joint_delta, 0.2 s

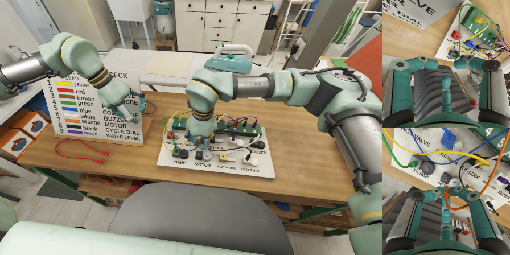R joints 88 13 -93 109 -126 106 -28, 409 14 939, 0 0 -100, 0 -100 0, 8, tips 0 -12 146, 9 7 146, -10 6 146. L joints 88 62 -83 111 -101 92 -9, 448 240 1006, 0 -41 -91, 87 -46 21, 34, tips 0 25 132, 21 -13 132, -22 -12 132. Torso joints 377. Base. Camera 102 11 1406, 62 7 -78, 12 -99 0

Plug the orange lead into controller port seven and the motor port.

R489498493498491491504500t500518490i479486485m523487484 L539492470478457564468501t500500500i499501500m500500500 B500500500
